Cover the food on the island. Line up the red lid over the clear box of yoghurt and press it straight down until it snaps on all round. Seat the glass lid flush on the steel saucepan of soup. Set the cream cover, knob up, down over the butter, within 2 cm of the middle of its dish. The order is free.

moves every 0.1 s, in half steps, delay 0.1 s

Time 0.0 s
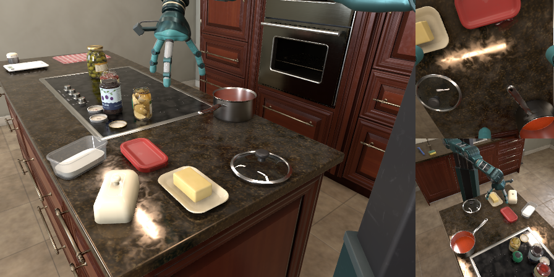C527 R477556459500600500512500599148t500416653i573542653m427542653e527492431

hold
R498500501503496501500
R496502502507488501500
R489504501513478500500
R485504501518470500500
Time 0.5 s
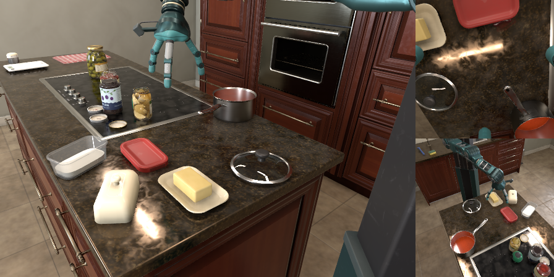C527 R477557460499600503507497600148t500416653i573542653m427542653e527492431

R485506501518466500500
R484504499518466500500
R484504499518464500500
R481500498518464500500
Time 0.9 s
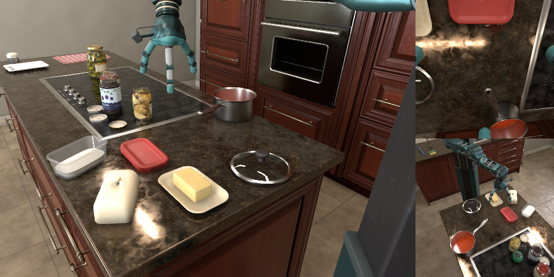C527 R473558460497599516483484597148t500416653i573542653m427542653e523492427

R481502498515464499500
R479500497515464499500
R479500495513462498500
R479498493513462498500
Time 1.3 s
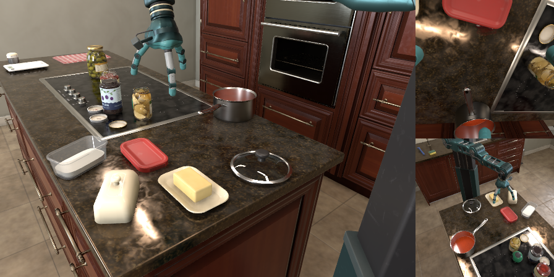C527 R469558460492596525458474587148t500416653i573542653m427542653e520491423

R479500493513462498500
R479498493513462498500
R479496493512462496500
R479496493512462496500
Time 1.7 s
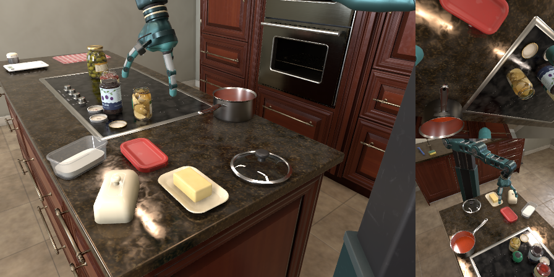C527 R464558459485594530436468569148t500416653i573542653m427542653e517491419

R478496491512462496500
R478494491511462495500
R477494489511464495500
R477496489511464495500
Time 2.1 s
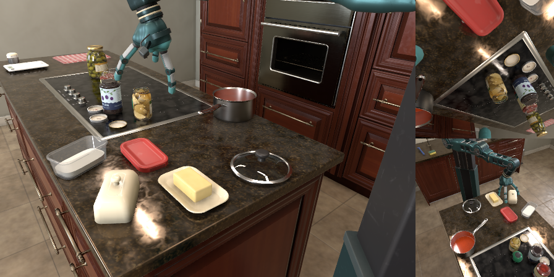C527 R459557457480592533418466546148t500416653i573542653m427542653e514492415

R475494490512462496500
R475494490511462495500
R475492490511462495500
R474494488508462494500
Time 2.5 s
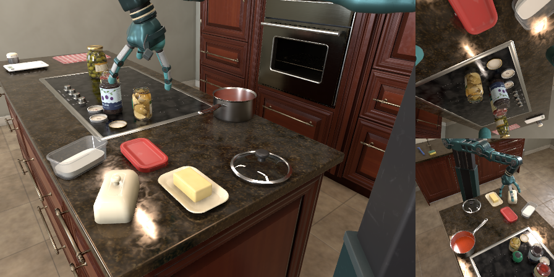C527 R454555455474591533408466520148t500416653i573542653m427542653e512492411

R472492489511462495500
R474494488511462495500
R474492488511462495500
R474490488511462495500
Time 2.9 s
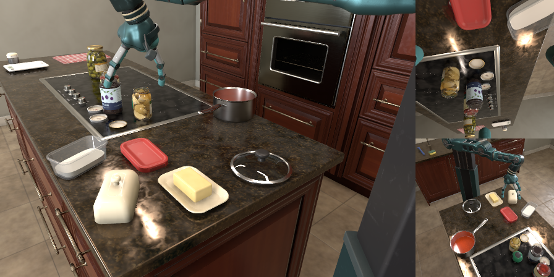C527 R448554452468590531405470491148t500416653i573542653m427542653e510494407

R474492488510462493500
R474492488510462493500
R474494488510464493500
R471492487511464495500
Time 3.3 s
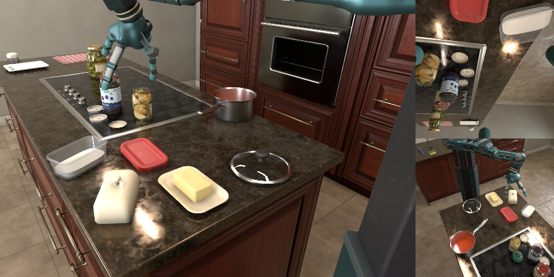C527 R443552450465589528410476463148t500416653i573542653m427542653e509495404

R472492489511462495500
R474490488510462493500
R474490488512462492500
R474492488512462492500
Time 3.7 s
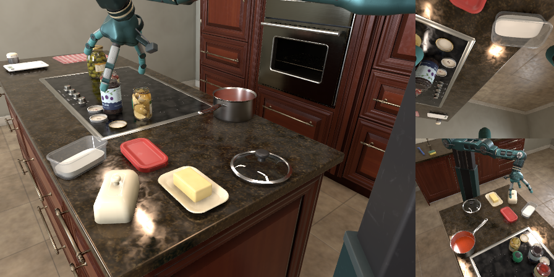C527 R437550447462589525423484439148t500416653i573542653m427542653e508494401

R474492488513464494500
R474492488511464495500
R474492488511462495500
R475490490512462492500
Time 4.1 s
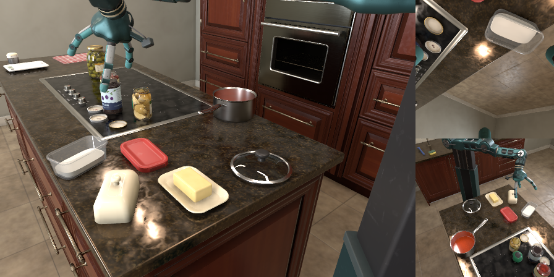C527 R432549444460589521441493419148t500416653i573542653m427542653e507492398

R477492489512462492500
R477494489512464492500
R477490489511464495500
R479494488511464495500
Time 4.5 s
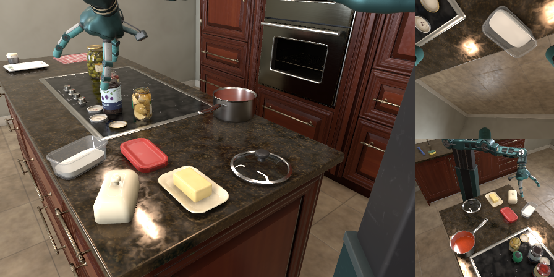C527 R427547442460590518465503406148t500416653i573542653m427542653e507491397

R479490488513462494500
R479492490513462494500
R479492490513462494500
R482494491513464494500
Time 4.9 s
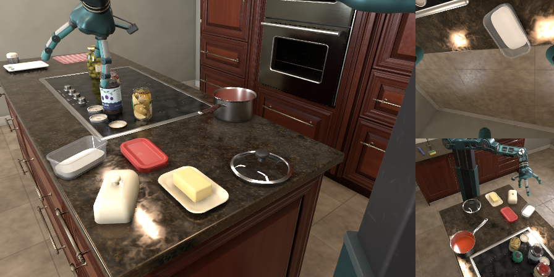C527 R422546440460591515492512401148t500416653i573542653m427542653e507489396

R482492491513464494500
R485492492513464494500
R485490492513462494500
R487496493513462494500
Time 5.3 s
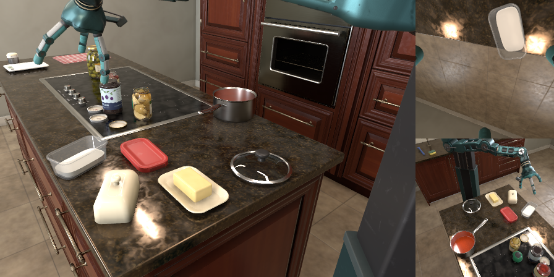C527 R419545438462592513519521404148t500416653i573542653m427542653e507492395

R486492494513464494500e492644506
R489498492514464493500e496622504
R491500491516458492500e500588504
R493510490516456492500e507540505
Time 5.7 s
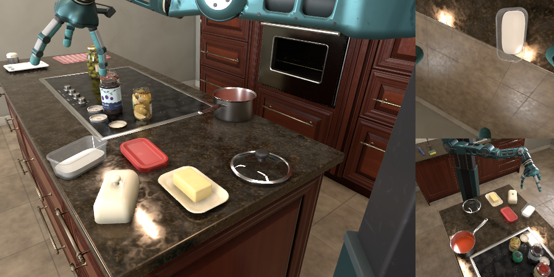C527 R416542436464593512543528414148t500416653i573542653m427542653e507503396

R493500495514462493500e509504509
R497498495514464493500
R498498496513464494500
R496500497512464492500
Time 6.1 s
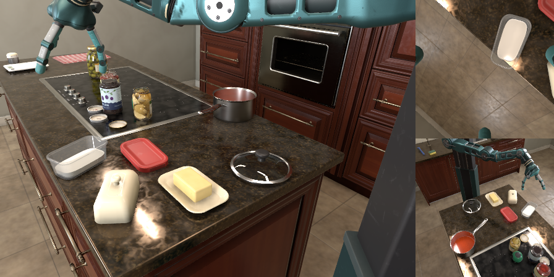C527 R415543435466593512566533433148t500416653i573542653m427542653e508508397

R497496499512470492500
R499496498509476496500
R502500499505484497500
R502500499
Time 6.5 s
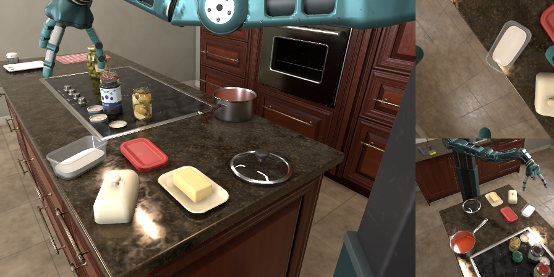C527 R414543435468594512580534450148t500416653i573542653m427542653e508509399

hold
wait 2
R500502500
R500510500e500510500
R500522500e501520502
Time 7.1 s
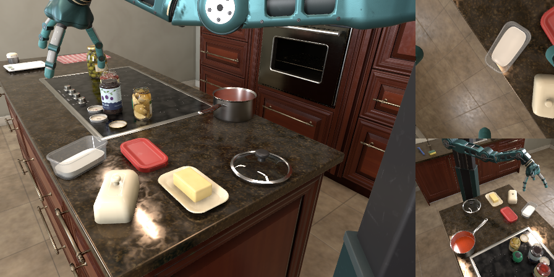C527 R414543435468594512581534452148t500416653i573542653m427542653e508509399

R500532500e500532500
R500540500e500542500
R500552500e500552500
R500558500e502556499
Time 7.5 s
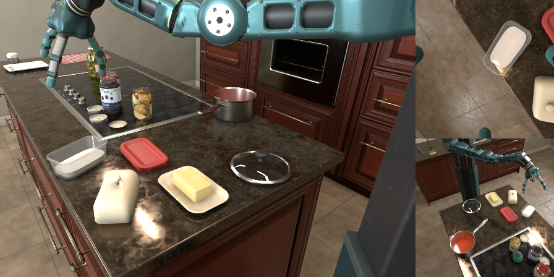C527 R414549435468594512581534452148t500416653i573542653m427542653e508515399

R502558499e501556502
R502550499e500550500
R500542500e500542500
R500540500e500542500
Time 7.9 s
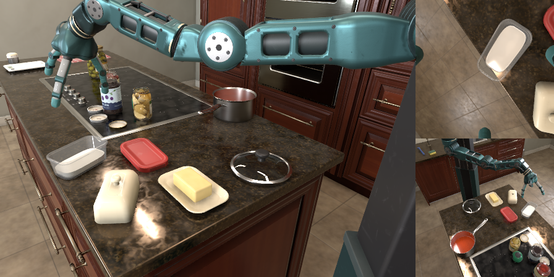C527 R414561434468594512581534452148t500416653i573542653m427542653e508527399

R501544502e500544500
R501542502e500542500
R500544500e500542500
R500540500e500542500
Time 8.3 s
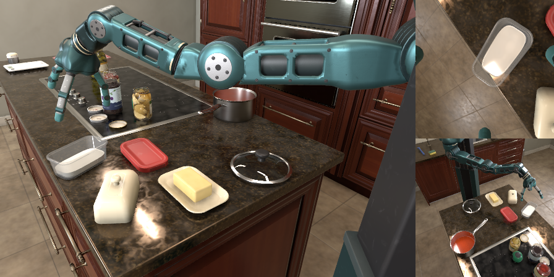C527 R414570435468594512581534452148t500416653i573542653m427542653e508535399

R502544499e500546500
R500540500e500542500
R500542500e500542500
R500542500e500544500
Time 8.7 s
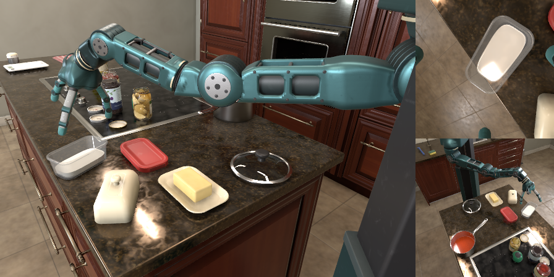C527 R414579435468594512581534452148t500416653i573542653m427542653e508544399

R502546499e500548500
R500544500e500544500
R500544500e500544500
R500542500e500544500
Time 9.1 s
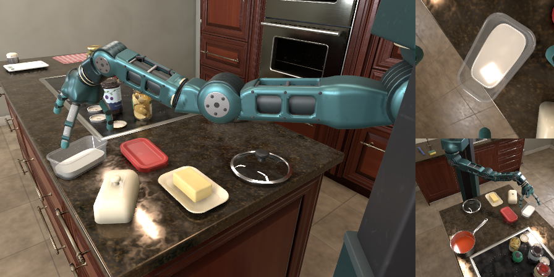C527 R414588435468594512581534452148t500416653i573542653m427542653e508554399

R500536500e500542500
R500526500e500530500
R502514499e498518501
R502504499
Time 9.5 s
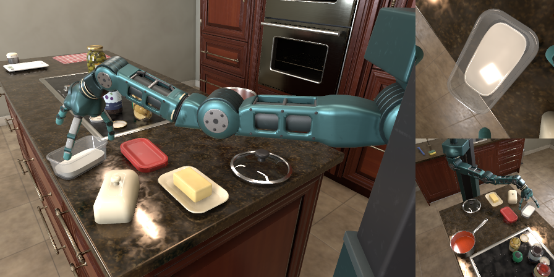C527 R414596435468594512581534452148t500416653i573542653m427542653e508562399

hold
hold
hold
R500524500502500499500
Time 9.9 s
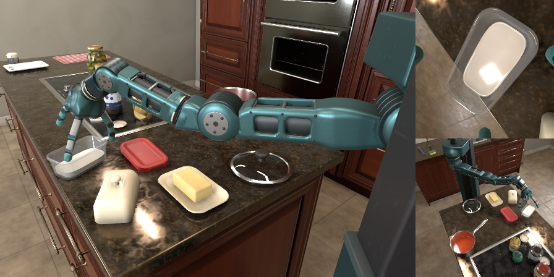C527 R414596435468594512581534452148t500416653i573542653m427542653e508563399

R501548502503500501500
R500560500
R498554501
R500546500
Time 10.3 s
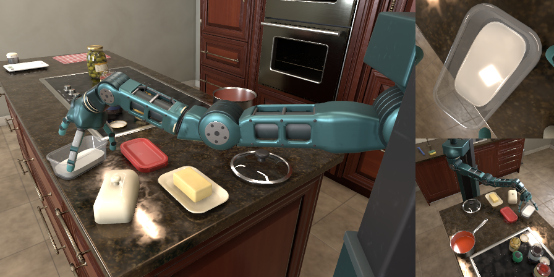C527 R414605435467594513581535452148t500416653i573542653m427542653e509568399

R500538500
R500524500
R500508500
hold
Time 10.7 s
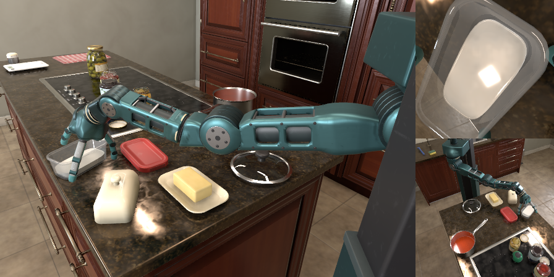C527 R414612435467594513581535452148t500416653i573542653m427542653e509571399

hold
Rt500503500i498499500m502499500
Rt500508500i493496500m507496500
Rt500512500i490494500m510494500
Rt500510500i490494500m510494500
Rt500508500i492495500m508495500
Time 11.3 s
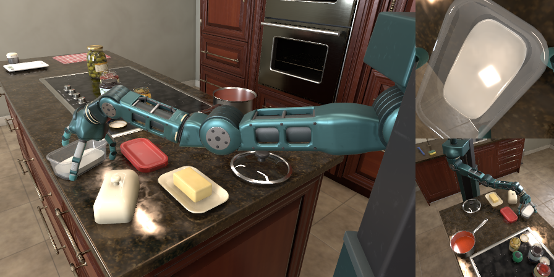C527 R414612435467594513581535452136t500424653i566538653m434538653e510571398

Rt500496500i497498500m503498500
Rt500493500i501500500m499500500
Rt500500501i495497500m505497500
Rt500508501i490494501m510494501
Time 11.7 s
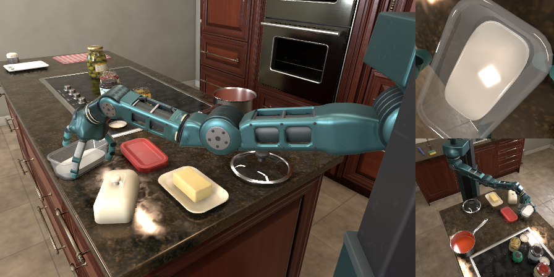C527 R414612435467594513581535452127t500423653i560535653m440535653e510571399

Rt500505500i500500499m500500499
Rt500502499i501501500m499500500
Rt500504500i496498500m504498500
Rt500508501i490494501m510494501
Rt500510501i487492501m513492501
R502500499502502499500i489494501m511493501
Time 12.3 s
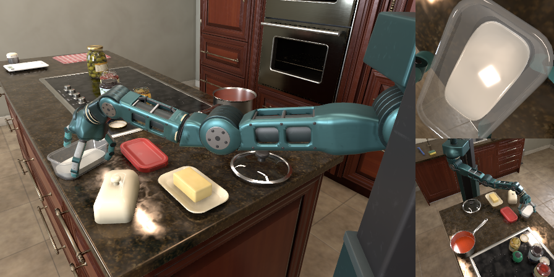C527 R414612435467594513581535452117t500429653i556532653m444532653e510571399

R504500496502508499500t500508500i491495500m509495500
R506500490500514500500t500507501i494496500m505497500
R507500487501518502500t500505501i497498500m501499500
R508500485501522502500t500504501i499499500m498500500
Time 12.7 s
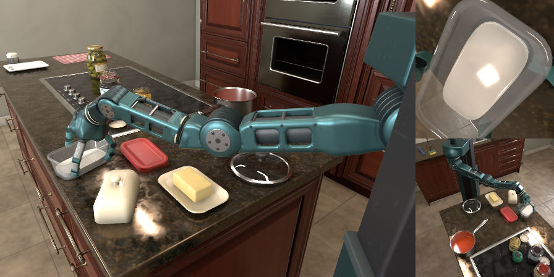C527 R415612434469594515578534448113t500428652i554531653m447531653e509572397

R510500484500522500500t500504501i501499500m497500500
R510500484500522500500t500504501i502499500m497500500
R509500487502522499500t500503501i501499500m498500500
R508500485502522499500i501499500m498500500
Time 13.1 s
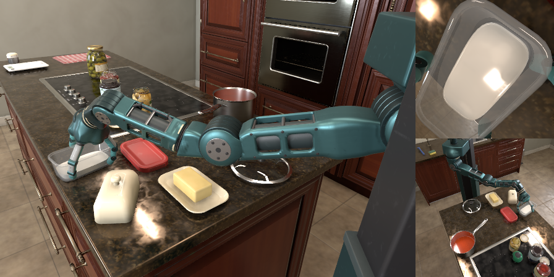C527 R417612431471594519569535437116t500428653i556532653m445532653e509575393

R508500485500522500500t500501500i501499500m499500500
R508500485500522500500i501499500m499500500
R509500487500520500500t500504500i498497500m502497500
R508498489500516500500t500506500i494496500m506496500
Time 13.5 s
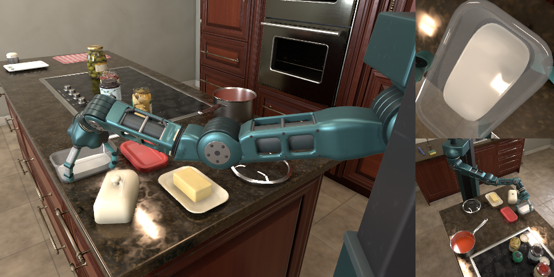C527 R418612428474594524558535427118t500428653i556532653m444532653e508574389

Rt500507501i493496500m507496500
R501498497t500505501i495497501m505497501
Rt500503501i497498501m501499501
Rt500502500i499499500m499500500
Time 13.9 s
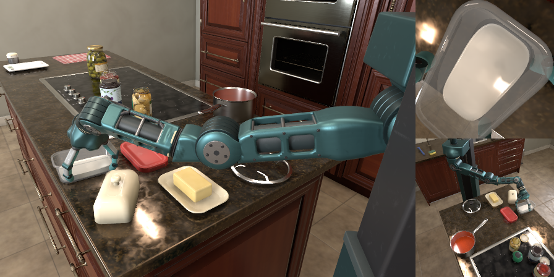C527 R419612427476594525553535422114t500429653i555532653m446531653e507573387

Ri500499500m498501500
R502500499502498499500t500501500i500500499
R506500499502494499500i501500500
R506500499500492500500
R505500502500492500500
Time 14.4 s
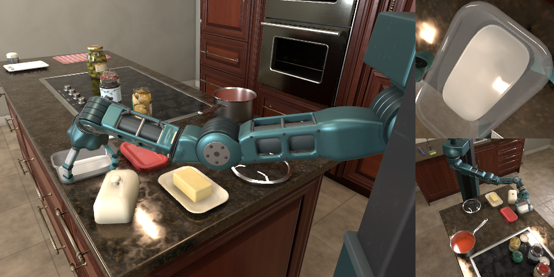C527 R420612427476594526554535424116t500429652i556532652m445532653e508574387

hold
R502500499500498500500t500503500i498499500m502499499
Rt500505500i501501500m498501499
Rt500505500
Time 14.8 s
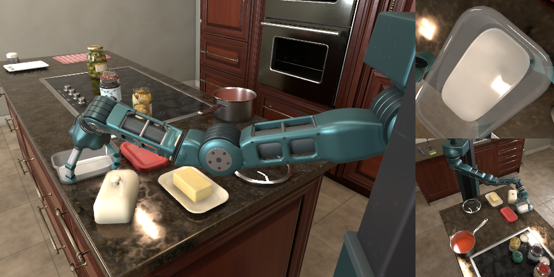C527 R420612427475594525557535426116t500429652i556532653m445532653e509577388

Rt500505500i502501500
hold
hold
hold
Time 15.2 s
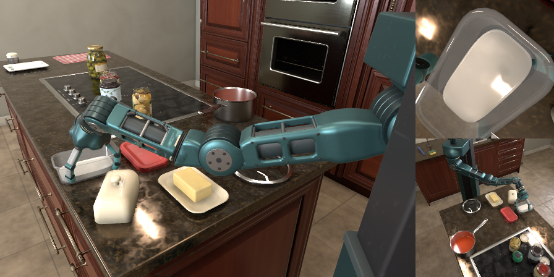C527 R420612427475594525557535426116t500433652i558533653m443533652e509577388

hold
Rt500501501i502501500m498501501
Rt500494501i507504499m492504500
Rt500488501i512507499m488507500
Rt500485500i513508500m487508500
Rt500490500
